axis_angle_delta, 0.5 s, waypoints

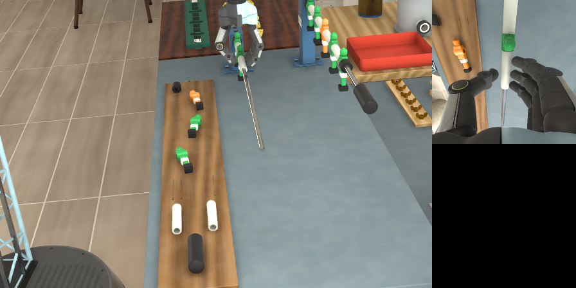R 706 301 133, -1 1 -100, 99 13 0, 24, tips 0 -24 174, 30 24 178, 0 24 178, -30 24 178. Camera 852 -1588 873, -11 87 -48, 99 8 -8

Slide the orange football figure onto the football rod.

position: -5.8 -3.6 1.6; rotation: -0.29 0.00 0.96 1.6; gripper: 3.6; thumb: 0.0 -0.7 0.1; index: 0.0 0.5 0.0; middle: 0.0 0.5 0.0; ring: 0.0 0.5 0.0
